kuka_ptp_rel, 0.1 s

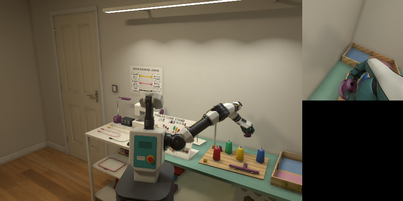R joints -21 131 60 -88 66 -71, 514 -671 192, 29 -21 -93, -36 -93 10, 25, tips 15 25 124, 25 64 126, 7 67 125, -10 43 56, -22 42 51. Torso joints 191. Base. Camera -1307 -325 912, 94 21 -26, 21 -98 -2

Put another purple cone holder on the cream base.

PTP_REL {A1 0.85, A2 1.33, A3 -0.08, A4 -0.33, A5 0.29, A6 0.10}
GRIP(10.5)
